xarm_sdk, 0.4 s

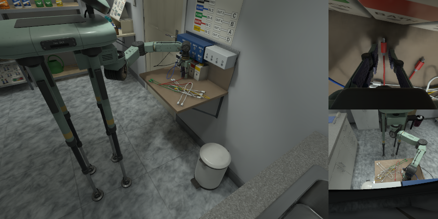R 807 53 827, 8 2 -100, 18 -98 0, 24. Base. Camera -9 -960 1495, 41 66 -63, 86 -51 2
arm.set_servo_cartesian([807.5, 52.8, 827.4, -179.8, -4.6, 10.4])
arm.set_gripper_position(172)
base.move(0.0, 0.0, 0.0)

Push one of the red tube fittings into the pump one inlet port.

arm.set_servo_cartesian([807.9, 52.9, 818.0, -179.8, -4.7, 10.4])
